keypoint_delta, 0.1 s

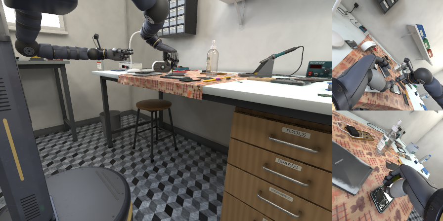R 33 39 975, 16 99 0, 98 -16 -13, 4, tips 15 36 124, 24 56 126, 6 55 125, -10 43 56, -22 42 51. L -228 -48 1072, 85 0 -53, -53 0 -85, 35, tips 15 -22 124, 24 -72 125, 6 -72 125, -10 -40 66, -22 -39 59. Base. Camera 856, 0 29 96, 100 0 0

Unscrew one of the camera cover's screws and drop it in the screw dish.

R500501500505500499496501500t500510497i499494498m500495498r500500500l500500500 L500500500503500504498500496t500500500i500500500m500500500r500500500l500500499 B500500500
